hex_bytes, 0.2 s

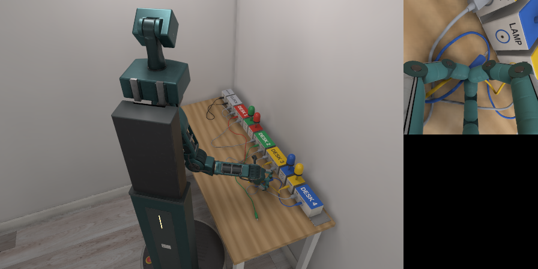R 294 1250 1019, 64 73 23, 64 -33 -69, 0, tips 0 -10 138, 4 2 135, -9 5 138. Base. Camera 1287, -3 67 74, 100 4 0

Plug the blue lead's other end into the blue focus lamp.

83281F8397EA7DF805F12800800800800800800800800800800800800
